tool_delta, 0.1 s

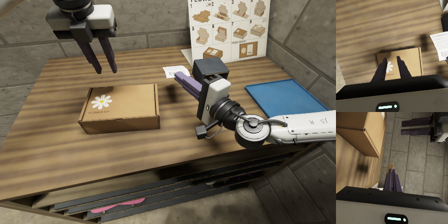R 36 297 394, -55 6 83, -1 -100 7, 0. L -188 270 401, -1 98 21, 100 -1 8, 36. Base. Head -3 50. Camera 1263, 0 77 64, 100 0 0

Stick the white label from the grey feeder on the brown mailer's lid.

R552498509500498500499 L500500500500500500500 B500500500 E501500
